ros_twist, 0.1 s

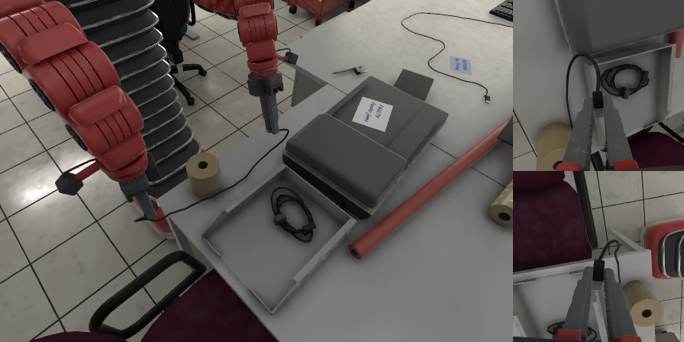R 636 -292 222, -4 0 -100, -96 26 4, 14. L 623 65 188, 37 -10 -93, 93 -6 37, 12. Camera 981 -352 730, -42 43 -80, 69 72 2

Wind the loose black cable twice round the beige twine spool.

right_twist: {linear: {x: -0.005, y: -0.002, z: -0.003}, angular: {x: 0.09, y: 0.04, z: 1.23}}
right_gripper: {position: 0.000}
left_twist: {linear: {x: -0.037, y: 0.000, z: -0.018}, angular: {x: 0.44, y: -0.10, z: -1.15}}
left_gripper: {position: 0.000}
